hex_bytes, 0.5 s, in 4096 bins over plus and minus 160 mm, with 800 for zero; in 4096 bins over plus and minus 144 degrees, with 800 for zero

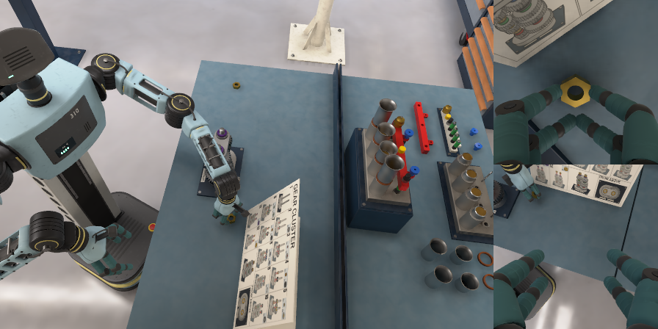R -293 949 346, 49 86 11, 20 1 -98, 70, tips 19 -43 130, 19 43 131, -19 43 131, -19 -42 131. L -31 1229 594, 0 100 0, -63 0 -78, 26, tips 19 21 131, 19 -22 131, -19 -6 126, -19 7 126. Base. Camera 2113, 3 83 55, 100 -3 0

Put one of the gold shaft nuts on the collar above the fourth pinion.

8008008008008008005F78008008008008008008008008008008008008224A238280080279AE65800800800800800800800800800800800800800800800
